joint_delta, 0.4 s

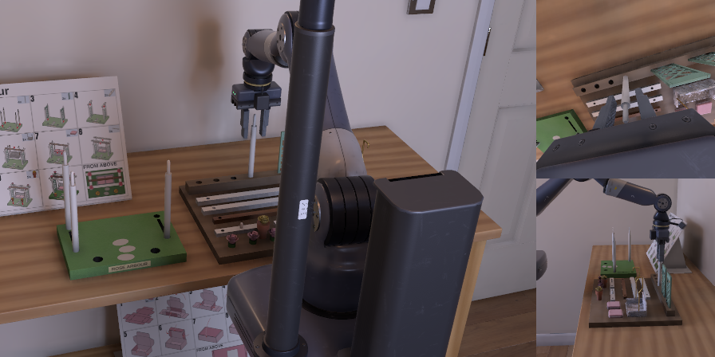R joints 6 62 46 0 73 -7, 675 -65 168, -1 0 -100, 2 -100 0, 36. Torso joints 567. Base. Camera -956 584 1021, 80 -34 -49, -35 -93 8

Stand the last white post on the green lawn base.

R500506506500486500500 B500500500
